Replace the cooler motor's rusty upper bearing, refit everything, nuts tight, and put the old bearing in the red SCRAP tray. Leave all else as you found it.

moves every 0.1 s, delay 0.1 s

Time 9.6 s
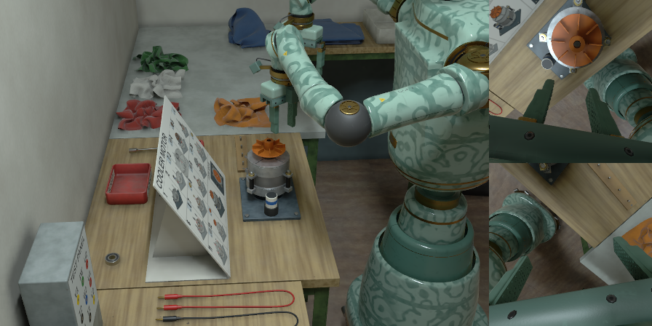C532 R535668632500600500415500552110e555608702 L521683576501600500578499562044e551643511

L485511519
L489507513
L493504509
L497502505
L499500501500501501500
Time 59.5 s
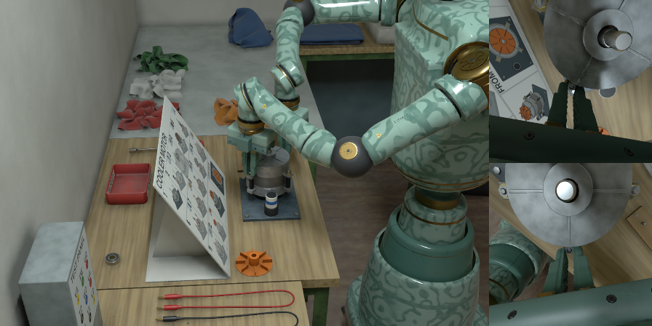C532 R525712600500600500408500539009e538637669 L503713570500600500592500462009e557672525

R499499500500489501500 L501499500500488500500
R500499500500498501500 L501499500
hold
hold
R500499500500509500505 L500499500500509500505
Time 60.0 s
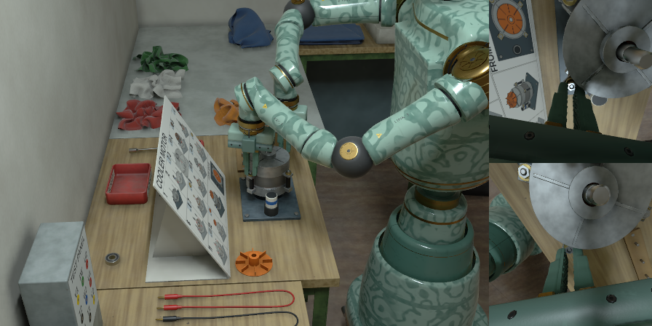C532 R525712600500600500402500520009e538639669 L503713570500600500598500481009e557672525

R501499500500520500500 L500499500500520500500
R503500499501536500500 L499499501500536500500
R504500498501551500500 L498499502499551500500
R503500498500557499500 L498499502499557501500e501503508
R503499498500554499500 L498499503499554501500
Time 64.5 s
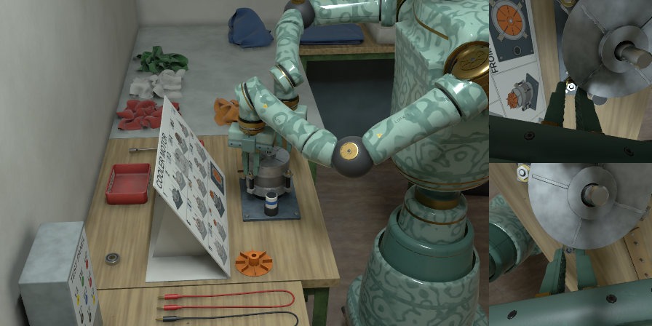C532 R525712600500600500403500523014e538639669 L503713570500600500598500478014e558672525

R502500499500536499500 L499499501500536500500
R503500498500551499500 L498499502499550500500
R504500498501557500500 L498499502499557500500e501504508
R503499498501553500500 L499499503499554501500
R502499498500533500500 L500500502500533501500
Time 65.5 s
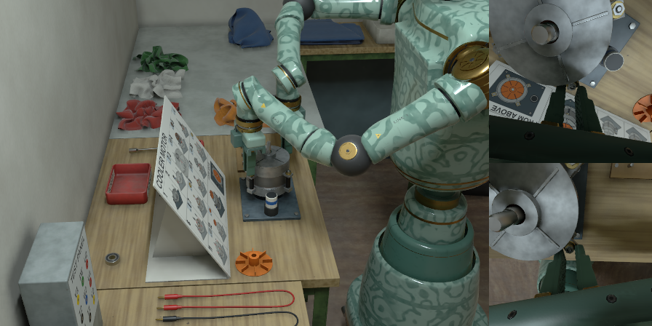C532 R526712599500600500469500595014e538632666 L502713571500600500532500405014e558673528

R500500501499480500500 L501500498500481500500
R499500502499464500500 L501500498501464500500
R499500502500449500500 L502500497501449500500
R498500502500443501500 L503500498501443500497
R498500501499446501497 L503500498500446500500
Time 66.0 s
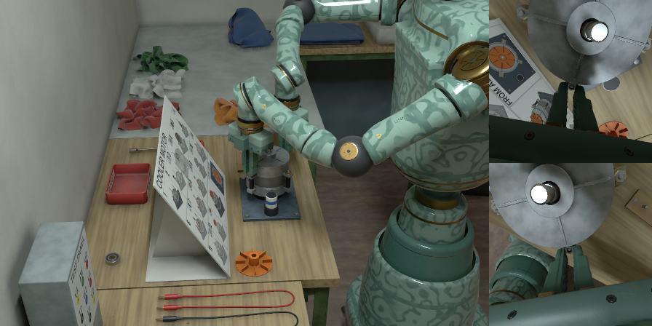C532 R526712600500600500418500557009e538636668 L502713570500600501582501443009e558672526

R498500501500467500500 L502500499500467499500
R499500500500489500500 L501500499500489499500
R500500500 L501500499500498500500
hold
hold
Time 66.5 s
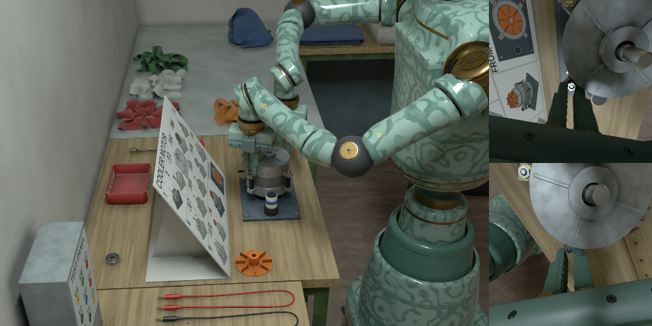C532 R525712600500600500402500520009e538639669 L503713570500600500598500481009e557671524

R501500500500509500505 L500500500500509500505e501503504
R501500500500520500500 L499500500499520500500
R502500499501536500500 L499500500499536500500
R503499498501550500500 L498500501499551501500
R504499497501557499500 L498500502499557501500
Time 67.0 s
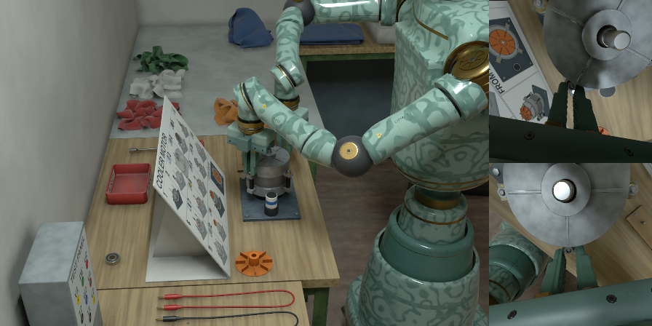C532 R525712600500600500419500558014e538637668 L502713570500600500582500443010e557672526

R503499497500554499500 L499499503499554500500e501503507
R501499499500533500500 L499499502500534500500
R501500500500512500500
hold
hold
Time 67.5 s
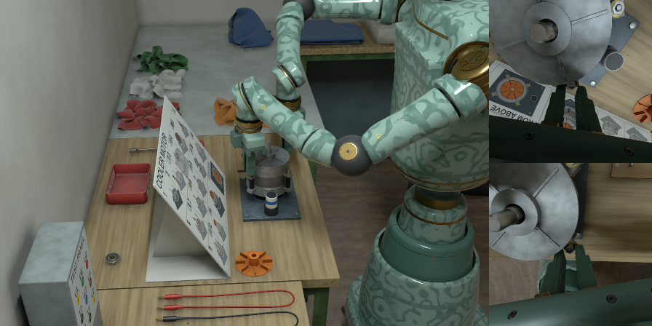C532 R526712599500600500469500595014e538632666 L502713571500600500532500405014e558673528

R500499501500491500493 L501499500500492500493
R499499502500480500500 L501499499500481500500
R499499502499464500500 L502499498500464500500
R498499502499449501500 L503499498500449500500
R497499502499443501497 L503499498501442500497
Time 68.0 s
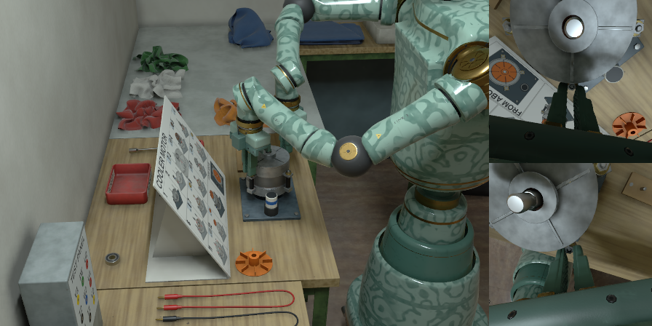C532 R526712599501600500433501574009e538635668 L502713570500600500567500426010e558672527

R497499501500446501500 L504499499501446500497
R498499501500466501500 L503499499501466500500e500500498
hold
hold
R500499500500500501500
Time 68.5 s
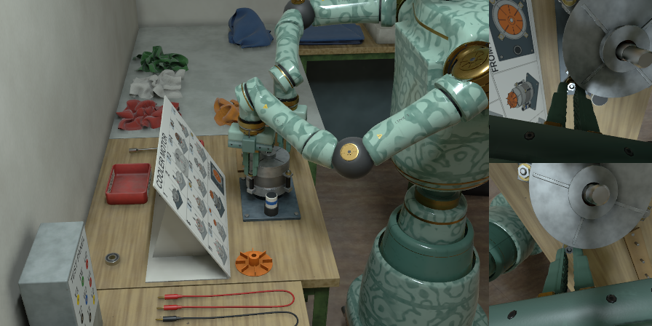C532 R525712600501600500402501520009e538639669 L503713570499600500598501480010e558672525

hold
hold
R500499500500509500505 L500499500499509500510
R501499500500520500500 L500499500499520500504
R502499499500537500500 L499499501499536500500
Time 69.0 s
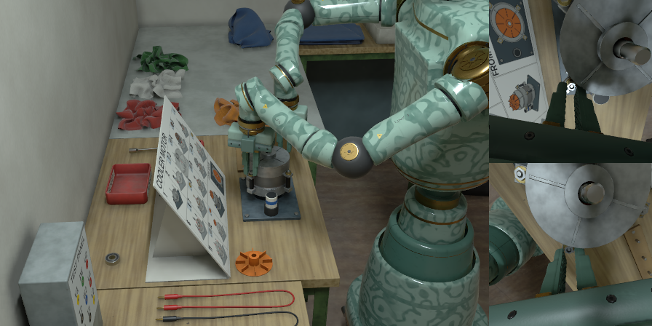C532 R525712600500600500404500528014e538639669 L503713570499600500596501471020e558672525

R504500498501551500500 L498500502499551500500
R504500497501558499500 L498499502499557500500e501504508
R503499497500554499500 L499499502499554500500
R501499499500533500500 L499500502500534500500
R501499500500511500500 L500500501
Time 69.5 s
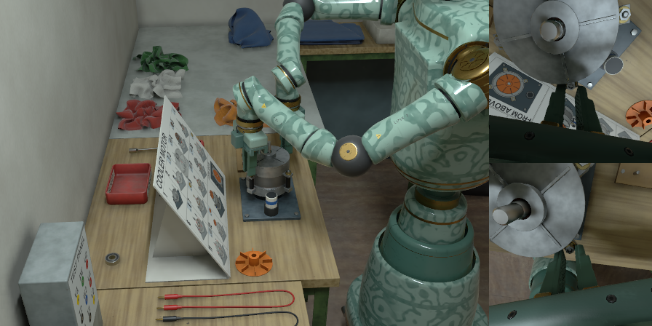C532 R526712599500600500464500593014e538633667 L502713571500600500536500407014e558673528

R501500500500502500500
R500500500
R500500500500498500493 L500499500500499500493
R500499501500491500500 L501499500500492500500
R500499501500481500500 L501499499500481501500
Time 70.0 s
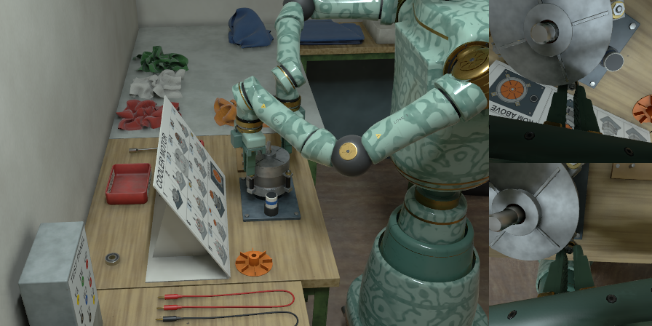C532 R526712599500600500466500594009e538633666 L502713571500600500534500406010e558673528

R499499502500465500500 L502499498500464500500
R498499502499450501497 L502499498501449500497
R497499502499443501500 L503499498501443500497
R497499502499446501500 L503499498501446499500
R498499501500467501500 L502499499501467499500
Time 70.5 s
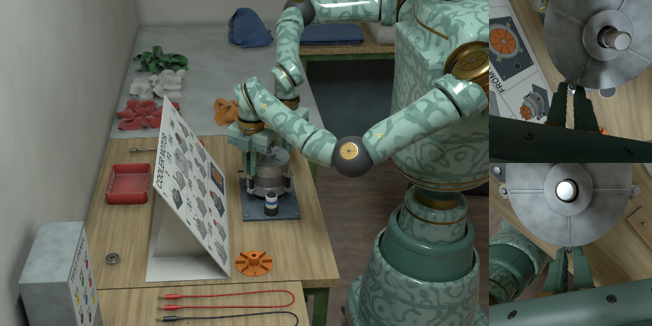C532 R525712600500600500408500539009e538638669 L503713570499600500592500461010e557672525

R499499501500489501500 L501499500500489500500
R500499500500498500500 L501499500499498500497
L501499500500500500497e501503502
hold
L501499500500500500497
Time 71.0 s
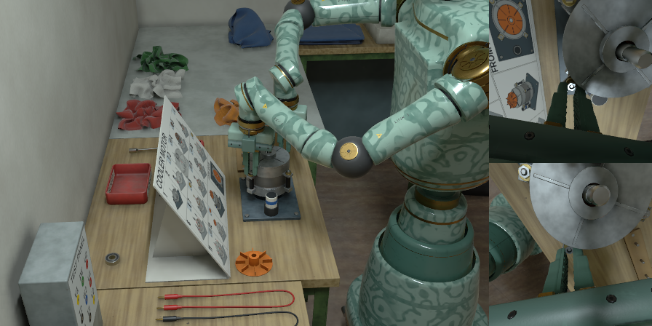C532 R525712600501600500402501520009e538640669 L503713570500600500598500480010e557672525

L501499500500500500497
R500499500500502501505 L501499500500502500510
R500499500500509500500 L500499500500509500504
R501499500500519500500 L499499500500519500500
R503500499501536500500 L498500501499535500500
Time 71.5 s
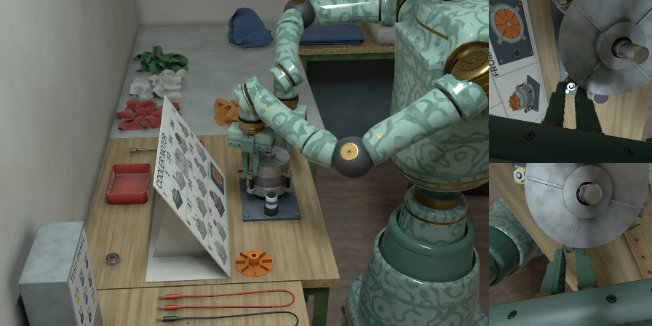C532 R525712600500600500404500529014e538639669 L503713570500600500596500471014e558672525

R503500498501551500500 L498500502499550501500
R503500498500557499500 L499499502499557501500
R503499498500554499500 L499499502499554500500e501503507
R502499498501533500500 L499499502499533500500
R501499499500511500500 L500500501500511500500
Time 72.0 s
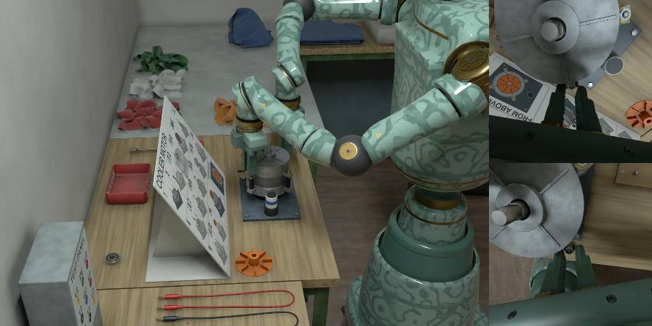C532 R526712599500600500464500593014e538633667 L502713571500600500536500407014e558673528

hold
R500500501500500500500
R501500501500498500493 L501499500500498501493
R501500500500491500500 L501499499500492501500
R500499501500482500500 L501499499500482500500
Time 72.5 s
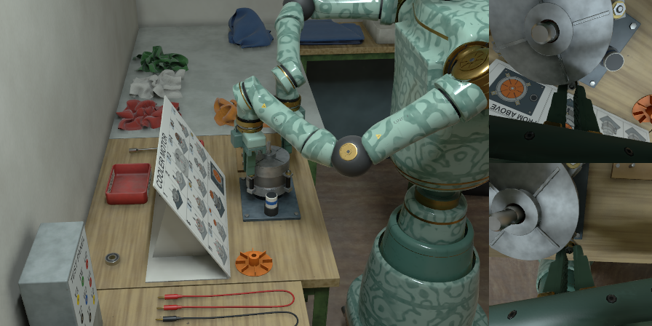C532 R526712599500600500466500594009e538633666 L502713571499600500534500406010e558673528

R499499502500465500500 L502499498501464499500
R498499502499449501497 L503499498501449500497
R497499502499443501504 L504499498501444500500
R497499502500446501500 L504499499501446499500
R498499501500467501500 L503499499501467499500
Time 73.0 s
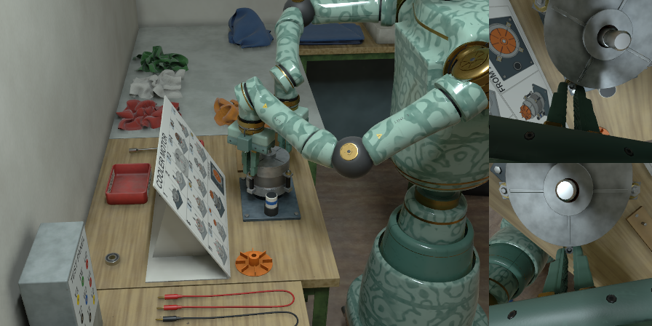C532 R525712600501600500408501539009e538638669 L503713570499600500592501461010e558672525

L502499500500489500500
L501499500
R500499500500500500500 L501499500500500500497
L501499500500500499497
L501499500500500499497
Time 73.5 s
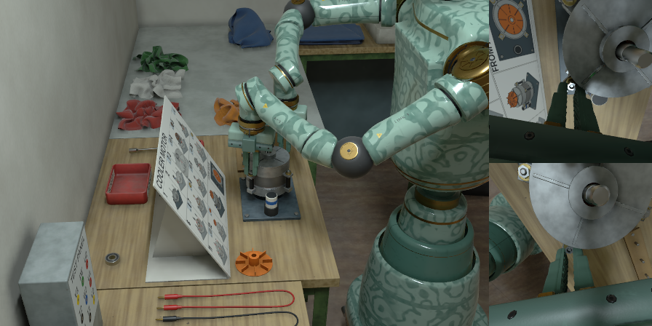C532 R525712600501600500402501520009e538640669 L503713570499600500598501481010e557671524

L501499500500501500500
L501499500500501500497
L501499500500500500497
L501499500500500500497
R500499500500502501510 L501499500500502500504e501503503
R500499500500509501505 L500499500500509500500
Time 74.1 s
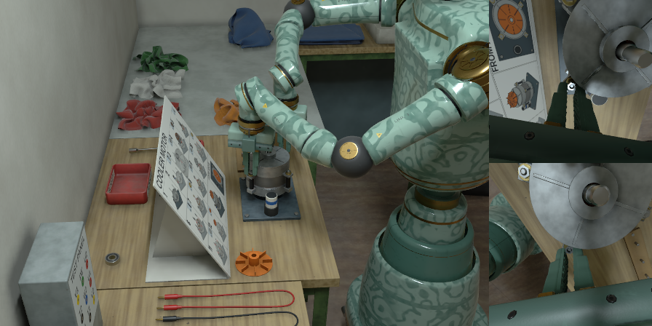C532 R525712600501600500402501520012e538640669 L503713570500600500598500480011e557671524

R502500500500519500500 L500500500500519500500
R503500499500536500500 L499500501499535500500
R504499498501551499500 L498499502499550500500
R503499498501557499500 L498499502499557501500
R502500498500554500500 L498499502499554501500e501504506
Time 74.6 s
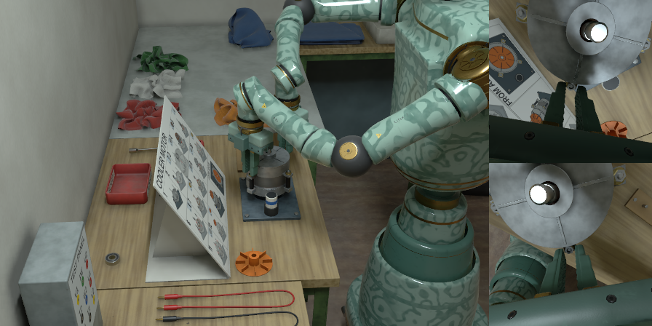C532 R526712599500600500433500574014e538636668 L502713570500600500567500426014e557672526

R502500498500534500500 L499499502500534500500
L500500501500512500500
R500499500
R500499500500500500500
hold
R501499500500498500493 L501499500500498500493
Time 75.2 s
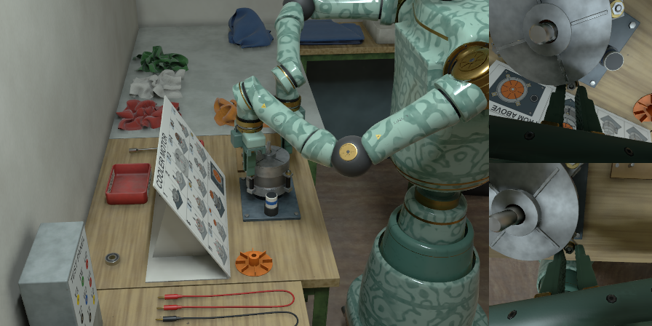C532 R526712599500600500469500595014e538633666 L502713571500600500531500405014e558673528

R501499501500491500500 L501499499500491500500
R500499501500482500500 L501499499500481500500
R500499502500465500500 L502499498500465500500
R499499503499449501497 L503499498501450500497
R498499502499443501504 L503499498501443500500
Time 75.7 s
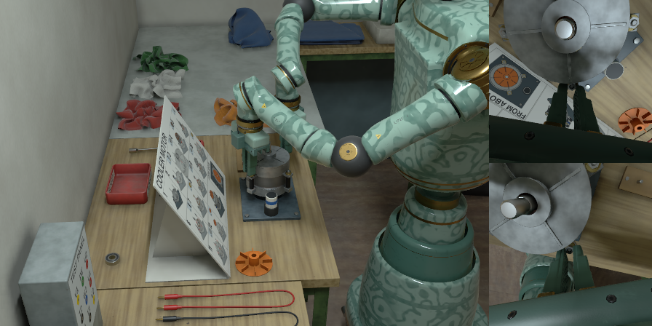C532 R526712599500600500441500581009e538635667 L502713571500600500559500420010e557673527

R498499502500446501500 L503499498501446499500e500498496
R498499501500467500500 L503499499501467499500
R500499501500489500500 L501499499500488500500
L501499500499498500497
L501499500499500500497
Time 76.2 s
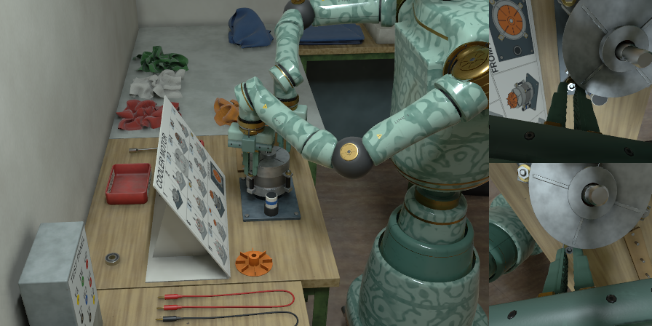C532 R525712600500600500402500520009e538639669 L503713570500600500598500481010e558672525

hold
L501499500500501500497
L501499500500501500497
L501499500500500500497
L501499500500500500497
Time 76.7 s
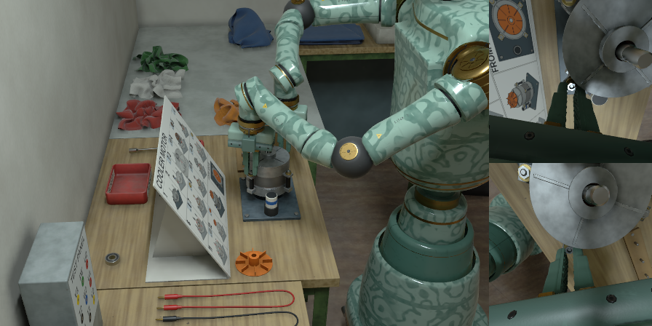C532 R525712600500600500402500520009e538639669 L503713570500600500598500480010e557672525

R500499501500502500510 L501499500500501500504
R501499501500509500505 L500499500500508500500
R502499500500519500500 L500499500500519500500
R503500498501535500500 L499499501500536500500
R503500498501551499500 L498500502499551500500
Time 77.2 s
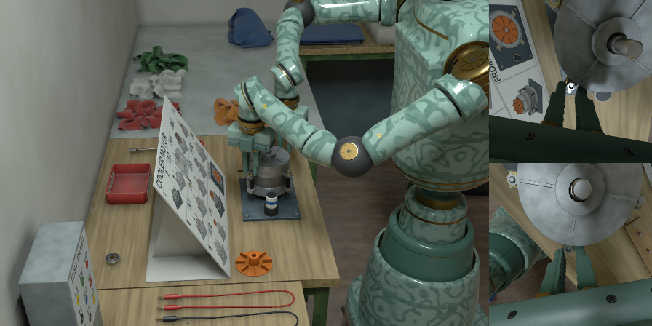C532 R525712600500600500409500541014e538638669 L503712570500600500591500459014e557672525

R503500498500557499500 L498500502499557501500e501504508
R503499498500554500500 L499499503499554501500
R502499498500533500500 L500499501499533500500
R501499499500511500500 L500499500500511500500
R500500500500502500500
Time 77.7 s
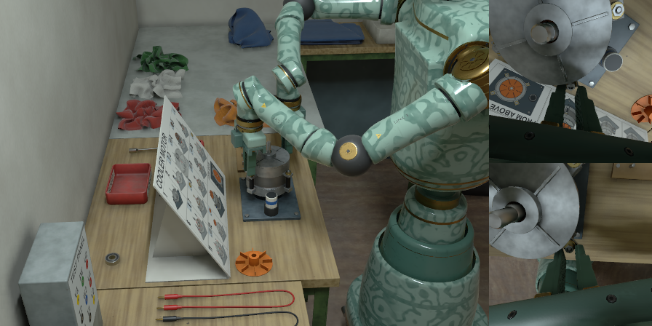C532 R526712599500600500468500595014e538633667 L502713571500600500532500405014e558673528

hold
R500499500500498500493 L501500500500499500493
R500499501500491500500 L501500500500492500500
R500499501500481500500 L501500499500481500500
R499499502500465500500 L501500498500464500500
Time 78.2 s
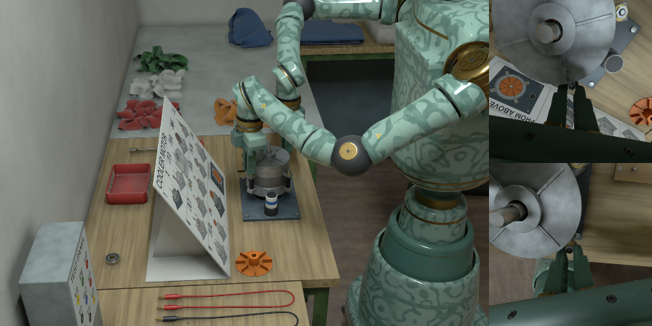C532 R526712599500600500459500591009e538633667 L502712571500600500541500409010e558673528

R498499502499450501497 L502500498501449500497
R497499502499443501504 L503500498501443500497
R497499502500446501500 L503500498501446500497e501500496
R498499501500467501500 L502500499501467500497
R499499500500488500500 L501500499500488500497
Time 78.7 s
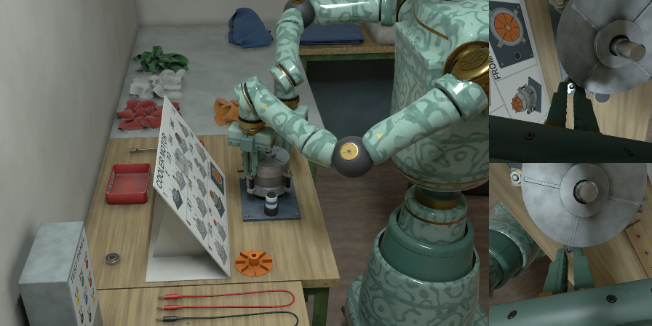C532 R525712600500600500403500525009e538639669 L503712570499600500597501476010e558672525

R500499500500498500500 L501500500500498500497
hold
hold
hold
R500499500500509500510 L500500501500509500505
R501499500500520500505 L500500501499520500500
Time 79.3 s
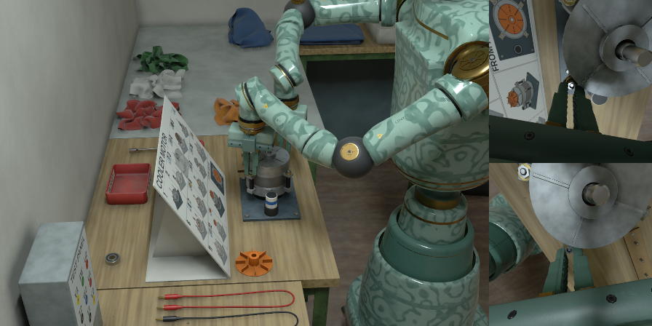C532 R525712600500600500402500522009e538639669 L503712570499600500598501479009e558672525

R502499499500536500500 L499500501499536500500
R504500498500551500500 L498499502499550500500
R504500498501557499500 L498499503499557500500e500503508
R503499498501554499500 L498499503499554500500
R501499498500534500500 L499500501500534500500
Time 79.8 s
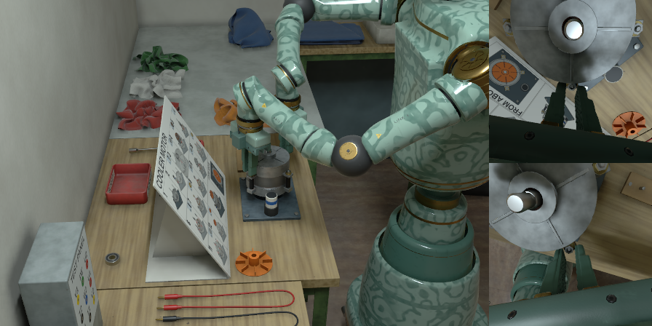C532 R526712599500600500451500587014e538634667 L502713571500600500550500413014e558672527

L500499500
hold
R501500500500500500500
hold
hold
R500499501500491500493 L501500500500492500493
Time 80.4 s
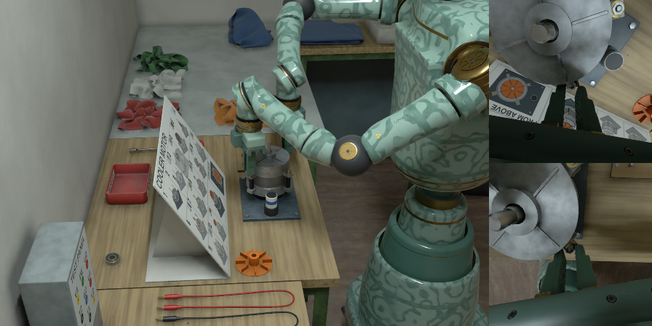C532 R526712599500600500469500595014e538632666 L502713571500600500532500405014e558673528

R499499501500480500500 L501500499500481500500
R498499502500464500500 L502500498500464500500
R498499502499450501500 L503500498501449500500
R497499502499443501500 L503500498501443500497e501500495
R497499502500446501497 L504500499501446500500
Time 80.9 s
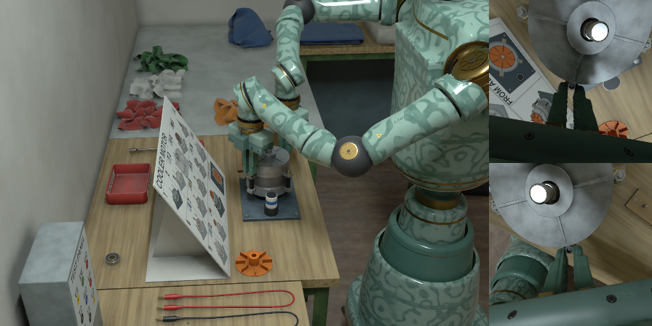C532 R526712600500600500418500558009e538636668 L502713570499600500582501443009e557672526

R498499501500467501500 L503500499500467500500
R499499500500489500500 L501500500500489499500
R500499500500498500500 L501500500
hold
R500499500500502501505 L501500500500502500505
